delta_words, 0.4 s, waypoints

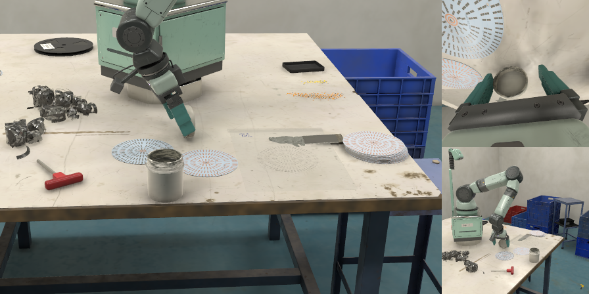R -76 542 1377, 39 91 13, -33 0 94, 94. Camera 578, 1 40 92, 100 -2 0

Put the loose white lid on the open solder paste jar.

R right 3 up 3 away 1 tipnear 9 tipleft 25
